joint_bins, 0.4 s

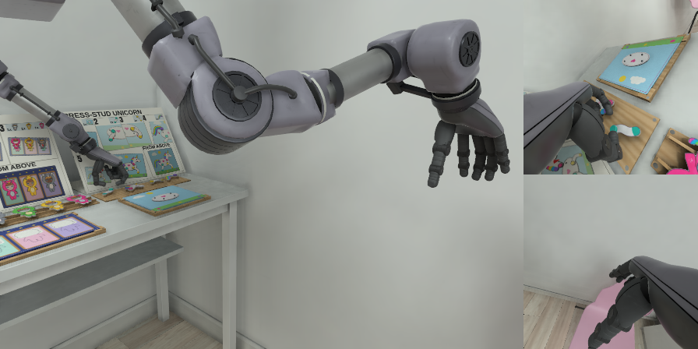R joints 23 23 87 24 -73 -1, 592 -425 996, 0 0 -100, 100 0 0, 96, tips 15 -12 123, 26 105 124, 5 106 125, -16 106 122, -40 102 103. L joints -46 48 97 48 -11 -5, 220 503 791, 1 -1 -100, -99 14 -1, 17, tips 15 -23 108, 23 -67 109, 5 -43 75, -11 -40 65, -27 -38 60. Torso joints 569. Base. Camera -8 -731 1143, 54 80 -25, 83 -56 2

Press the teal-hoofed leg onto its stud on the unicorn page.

128 128 128 128 128 128 255 128 128 128 128 128 128 128 128 128 128 128 128 128 128 128 133 125 124 139 126 114 41 128 128 128 128 127 128 128 128 127 128 128 128 128 129 128 128 128 128 128
